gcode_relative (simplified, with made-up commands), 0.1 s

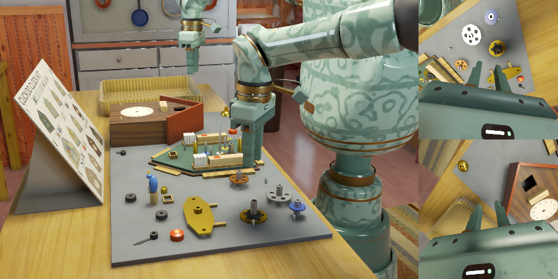R 399 -330 177, 0 0 -100, 50 86 0, 29. L 391 270 127, 1 0 -100, 64 76 0, 28. Base. Camera 641 1027 475, -20 -91 -36, -98 21 -1

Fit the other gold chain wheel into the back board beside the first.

T2 G91 G1 X1.5 Y9.4 Z-12.7 A0.0 B0.0 C0.0 S31.1
